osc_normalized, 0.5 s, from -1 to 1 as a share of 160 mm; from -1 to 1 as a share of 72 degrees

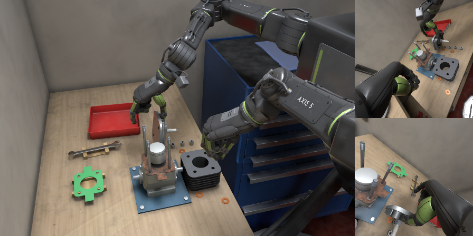R 450 -332 143, 1 -2 -100, 98 -20 1, 47, tips 18 5 124, 15 90 125, 6 44 74, -10 40 66, -22 39 59. L 366 -39 215, 1 0 -100, -78 62 0, 0, tips 15 -44 124, 24 -52 125, 6 -53 125, -10 -41 60, -22 -40 55. Base. Camera 666 440 706, -31 -76 -57, -93 38 0

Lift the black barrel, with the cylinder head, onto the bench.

[-0.016, -0.038, 0.040, 0.010, -0.001, -0.012, 0.00, -0.004, -0.008, 0.002, 0.000, 0.000, 0.000, 0.000, 0.000, 0.000, 0.000, 0.000, 0.000, 0.000, 0.000, 0.000, 0.000, 0.000, 0.000, 0.000, 0.000, 0.000, 0.99, 0.000, 0.000, 0.000, 0.000, 0.000, 0.000, 0.000, 0.000, 0.000, 0.000, 0.000, 0.000, 0.000, 0.000, 0.000, 0.000, 0.000, 0.000]
